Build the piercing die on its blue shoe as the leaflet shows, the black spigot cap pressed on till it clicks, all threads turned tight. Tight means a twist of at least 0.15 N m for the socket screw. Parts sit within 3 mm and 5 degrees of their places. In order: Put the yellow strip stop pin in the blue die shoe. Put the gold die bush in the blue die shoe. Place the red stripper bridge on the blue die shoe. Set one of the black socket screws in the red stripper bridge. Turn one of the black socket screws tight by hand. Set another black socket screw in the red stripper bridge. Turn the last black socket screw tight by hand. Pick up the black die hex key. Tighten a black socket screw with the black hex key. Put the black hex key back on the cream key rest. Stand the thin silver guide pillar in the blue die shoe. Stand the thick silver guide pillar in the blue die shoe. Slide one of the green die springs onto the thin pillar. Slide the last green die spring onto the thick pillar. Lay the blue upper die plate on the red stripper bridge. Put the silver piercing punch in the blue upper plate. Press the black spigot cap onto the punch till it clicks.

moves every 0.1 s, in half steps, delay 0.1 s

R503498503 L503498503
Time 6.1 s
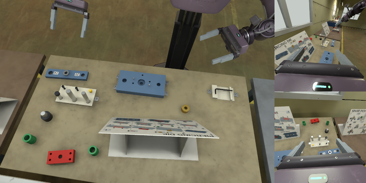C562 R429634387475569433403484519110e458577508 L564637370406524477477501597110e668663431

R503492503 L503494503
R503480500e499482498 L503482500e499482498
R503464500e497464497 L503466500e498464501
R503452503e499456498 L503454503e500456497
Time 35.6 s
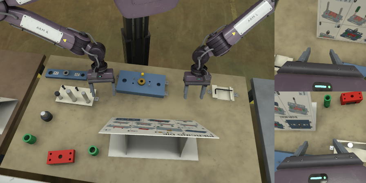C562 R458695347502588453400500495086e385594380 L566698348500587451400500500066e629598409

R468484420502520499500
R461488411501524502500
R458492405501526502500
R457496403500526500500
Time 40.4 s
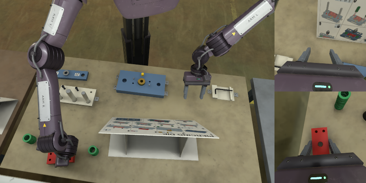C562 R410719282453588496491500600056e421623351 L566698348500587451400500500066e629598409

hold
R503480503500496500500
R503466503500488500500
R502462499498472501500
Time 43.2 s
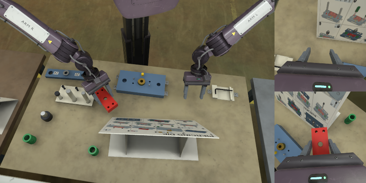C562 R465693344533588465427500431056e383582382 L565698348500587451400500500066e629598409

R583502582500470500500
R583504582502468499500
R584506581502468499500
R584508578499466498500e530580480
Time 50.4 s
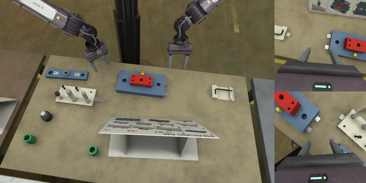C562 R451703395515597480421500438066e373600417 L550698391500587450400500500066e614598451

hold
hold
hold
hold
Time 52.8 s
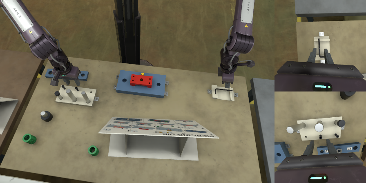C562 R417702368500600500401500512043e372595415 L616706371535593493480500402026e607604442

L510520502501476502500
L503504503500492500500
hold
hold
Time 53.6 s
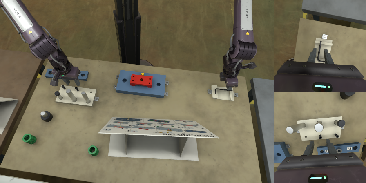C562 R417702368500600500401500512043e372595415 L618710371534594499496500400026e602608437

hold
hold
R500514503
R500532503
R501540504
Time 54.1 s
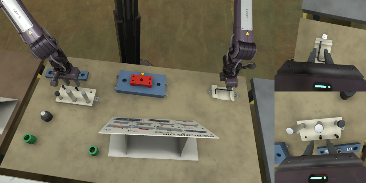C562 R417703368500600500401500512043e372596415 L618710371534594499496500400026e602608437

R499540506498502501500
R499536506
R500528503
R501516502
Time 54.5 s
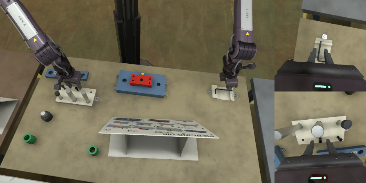C562 R417712368500600500401500513043e374601413 L618710371534594499496500400026e602608437

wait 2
R500496503500500500460
R500498503500500500460
R501498502500500500460
hold
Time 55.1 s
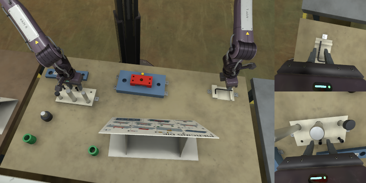C562 R417715368500600500401500513043e375602413 L618710371534594499496500400026e602608437

hold
R500498503500500500473
hold
hold
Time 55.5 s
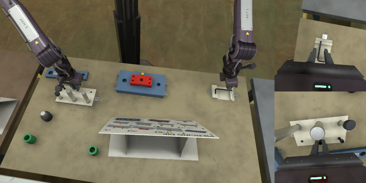C562 R417715368500600500401500513011e375602413 L618710371534594499496500400026e602608437

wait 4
R501482502
R501464502500498500500
R501458502500492500500
R507458505500480500500
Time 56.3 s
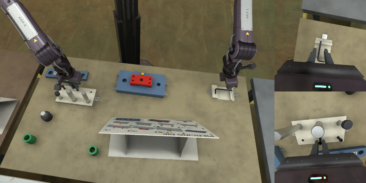C562 R417711368500600500401500512011e374600414 L618710371534594499496500400026e602608437

R526454507500448500500
R549452509500420500500
R574458512500414500500
R594466514500422500500
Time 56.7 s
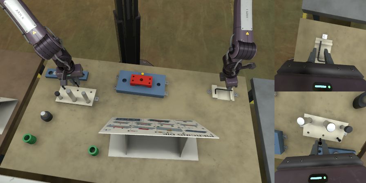C562 R422701369500600500403500475011e373597413 L618710371534594499496500400026e602608437

R604474516500432500500e543544452
R606480516500440500500e556542442
R606482516500446500500e564528433
R606482516500448500500e571514426
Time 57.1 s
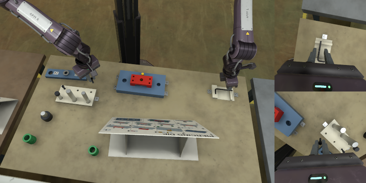C562 R444695372500600500430500429011e381605404 L619710371534594499496500400026e602608437

R606484516500450500500e581508426
R605486518500452500500e590496427
R605488518500452500500e597482429
R604488516500450500500e603472434
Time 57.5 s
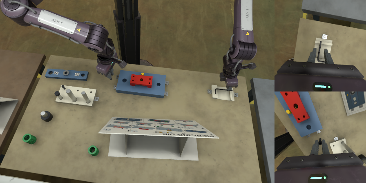C562 R468692375500600500463500407011e398607388 L619710371534594499496500400026e602608437

R604490516500448500500e611462440
R605492518500446500500e617458451
R605494518500440500500e622450463
R604498516502434499500e620454477
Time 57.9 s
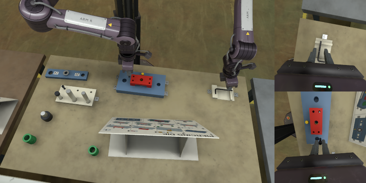C562 R491690378499600500502500400011e422599375 L619710371534594499496500400026e602608437

R594508514500422500500
R581518514499414498500
R552530509500424497500
R521536504502442499500
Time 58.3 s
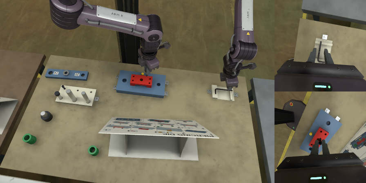C562 R513692381499600499557500418011e446593373 L619710371534594499496500400026e603608437

R503524503500468500500
R497506503499490498500
hold
hold
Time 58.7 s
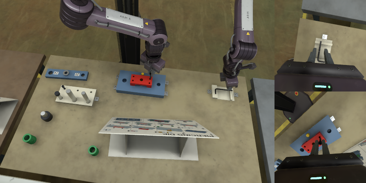C562 R516698382500600499578500437011e451594373 L619710371534594499496500400026e602608437

R498498501500500500500
hold
R498500501505500496500
R497504503512500490500
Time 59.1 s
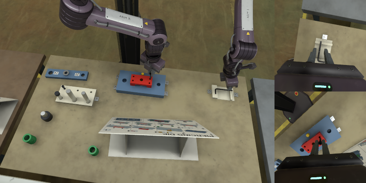C562 R516698382500600499578500437011e451594373 L619710371534594499496500400026e603608437

R495508504519500485500
R495508504520500484500
R495506504514500489500
R497504503506500495500
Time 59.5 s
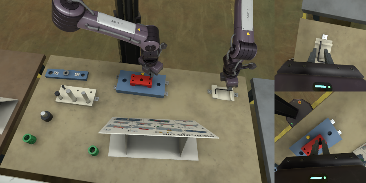C562 R516699382509599511578500437011e443596373 L619710371534594499496500400026e603608437

R500506503
R500510503
R497516503
R496526501
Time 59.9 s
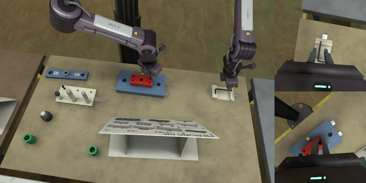C562 R516700382511598514578500437011e442597373 L619710371534594499496500400026e603608437

R496538501
R495548504
R495542507
R496528511
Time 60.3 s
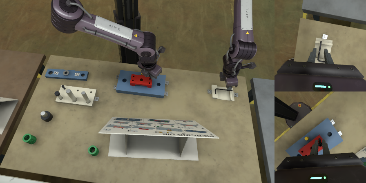C562 R516704381512598513578499437013e443599373 L619710371534594499496500400026e602608437

hold
hold
hold
hold
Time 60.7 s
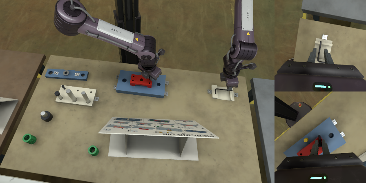C562 R516708382511598514578500437012e444601374 L619710371534594499496500400026e603608438

R496500501
R494500502
hold
R496498501
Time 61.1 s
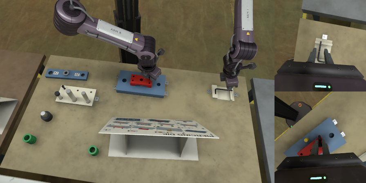C562 R516708382511598514578500437012e443601374 L619710371534594499496500400026e603608437

hold
hold
R498500501505544506500
R498500501510590512500
R497500500511604514500
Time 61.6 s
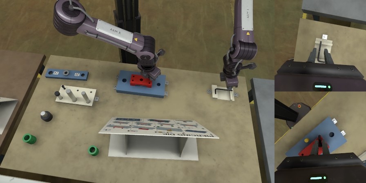C562 R516708382511598515569503427012e443602374 L619710371534594499496500400026e603608437

R496500501511604514500
R496498501511604514500
R497498503513604515500
R497500503513604515500
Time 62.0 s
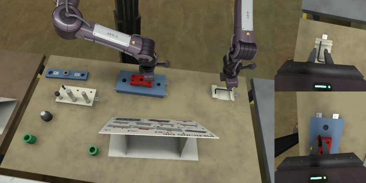C562 R515708382512598514495515401012e439610376 L619710371534594499496500400026e602608437

R498500501513604515500
R498498501511602514500
R497500503510602515500
R494500502511604517500
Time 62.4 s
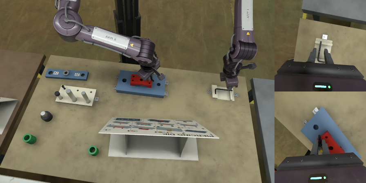C562 R516708382512598514425519437012e437616379 L619710371534594499496500400026e603608437

R491502502514604517500
R490504500514606517500
R487504500512606518500e503514510
R483506501514606520500e507502502
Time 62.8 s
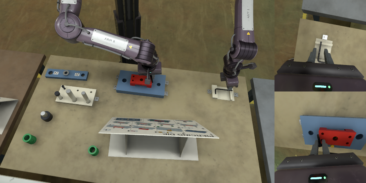C562 R517707382514598514401512511012e436622382 L619710371534594499496500400026e603608437

R477506501515606521500e507500499
R468508502515606524500e507500499
R461510506516606526500e508502501
R455514511519608526500e513500500
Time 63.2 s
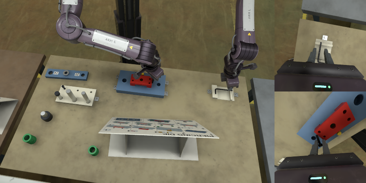C562 R521706381517598513438501579014e436622382 L620711371534594499496500400026e603608438

R478508508518608522500e518502500
R498500501515606519500e522500498
R507500502515606519500e516502500
R507500502514604517500e510498500
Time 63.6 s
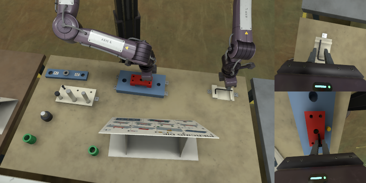C562 R514708382512598514516484598012e435623383 L617709371534594499495500400026e602608437

R503498503513604515500e505494496
R496498501511604514500e502498499
R493498501510598512510
R494498502506562508508
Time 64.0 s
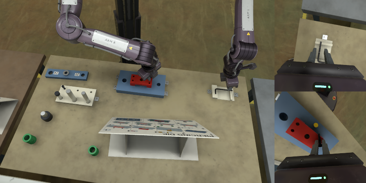C562 R516708382511598514582483555012e437622383 L619710371534594499496500400026e602608437

hold
hold
hold
R498500501500500500500
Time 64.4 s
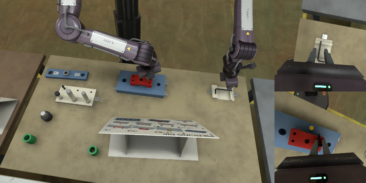C562 R515708382512598514594485530021e436624384 L619710371534594499496500400026e602608437

hold
hold
R497498503495456494500
R497498503490410488500
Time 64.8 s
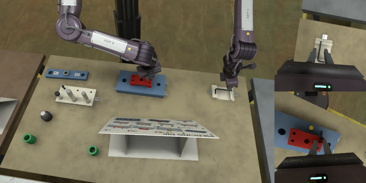C562 R515708382512598514594485530020e436624384 L619710371534594499496500400026e602608437

R497498500487396485500e506470482
R498498501487396485500
R498496501487396485500
R497498503487396485500
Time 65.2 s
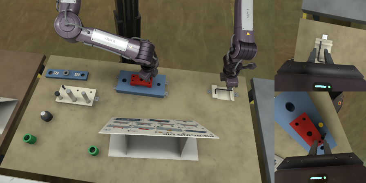C562 R515708382511598514548482586020e437619380 L619710371534594499496500400026e602608437

R496498501487396485500
R497498503487396485500e514470486
R498498501487396485500
R498498501487396485500
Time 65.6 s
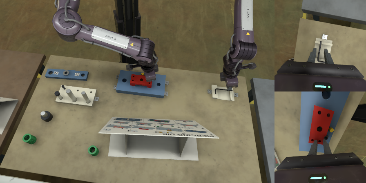C562 R515708382512598514470490595020e438613378 L619710371534594499496500400026e602608437

R498498501489396486500
R497498503489396486500
R497498500487396485500e517466489
R498498501487396485500
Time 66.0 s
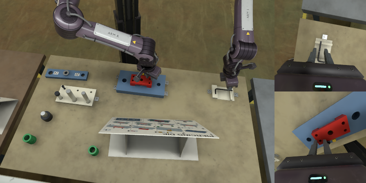C562 R515708382511598515411504544020e441607375 L619710371534594499496500400026e602608437

R498498501487396485500
R497498503487396485500
R497498503487396485500e519464495
R496498501487396485500
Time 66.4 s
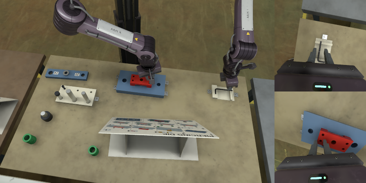C562 R515708382511598514407516466020e444600374 L619710371534594499496500400026e603608437

R498498501487396485500
R498498501487396485500
R498498501487396485500
R496498501489396486500e521480501
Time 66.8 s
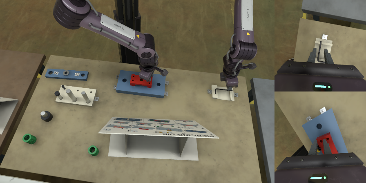C562 R515708382512598514462517409020e449592373 L619710371534594499496500400026e602608437

R496498501489396486500e508496501
R498498501489396483500e500504500
R498498501489396483500e500504500
R496498501489404486500e503502500
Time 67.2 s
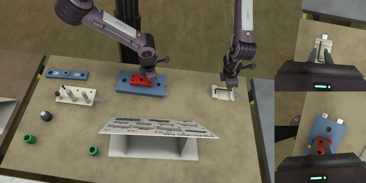C562 R515708382512598514541508409020e450589373 L619710371534594499496500400026e602608437

R497498503492440491500
R498498501
hold
R497498503500500500480
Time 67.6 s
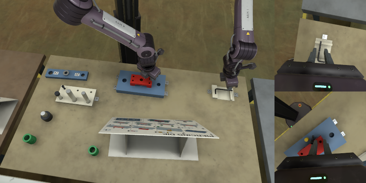C562 R515708382512598514578500437020e451589373 L619710371534594499496500400026e603608437

hold
hold
hold
hold
hold
